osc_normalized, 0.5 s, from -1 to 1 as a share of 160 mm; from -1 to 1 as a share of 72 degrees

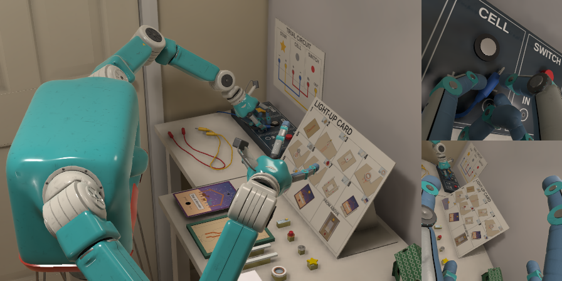R 438 -194 432, 32 94 -11, 94 -33 -12, 126, tips 0 -73 123, 72 0 123, 0 72 123, -72 0 123. L 487 660 45, 64 -1 -77, 77 2 64, 0, tips 0 20 123, 17 0 124, 0 17 79, -13 0 122. Base. Camera 290 -1390 1159, 1 87 -50, 100 -2 -2

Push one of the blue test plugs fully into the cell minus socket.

[0.000, 0.000, 0.000, 0.000, 0.000, 0.000, -1.00, 0.000, 0.000, 0.000, 0.000, 0.000, 0.000, 0.000, 0.000, 0.000, 0.000, 0.000, 0.000, -0.015, 0.025, -0.012, -0.002, -0.005, -0.062, 1.00, 0.000, 0.000, 0.000, 0.000, 0.000, 0.000, 0.000, 0.000, 0.000, -0.011, 0.000, 0.004, 0.000, 0.000, 0.000]
